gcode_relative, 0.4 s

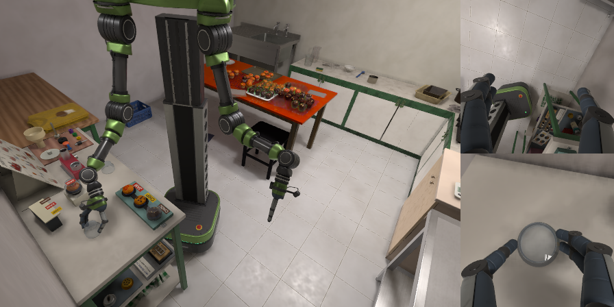R 629 -216 33, 57 -9 -82, -15 -99 0, 62, tips 0 -40 145, 12 37 146, -12 41 146. L 439 592 168, 3 1 -100, 96 -28 2, 126, tips 0 75 145, 12 -74 147, -12 -74 147. Base. Camera 1157 468 1022, -77 -10 -63, -18 98 5

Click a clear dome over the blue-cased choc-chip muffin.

T1 G91 G1 X-19.8 Y14.6 Z53.6 A-0.1 B0.1 C4.1 S46.8
